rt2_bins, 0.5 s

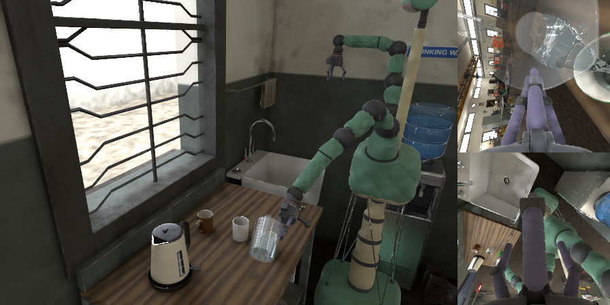R 408 -303 660, 0 0 -100, -50 -87 1, 102. L 336 831 151, -8 94 -32, 72 -17 -68, 8. Camera 23 1877 940, 44 -82 -36, -88 -48 1

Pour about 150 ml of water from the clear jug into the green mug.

0 128 128 128 128 128 128 0 126 137 129 70 118 129 255
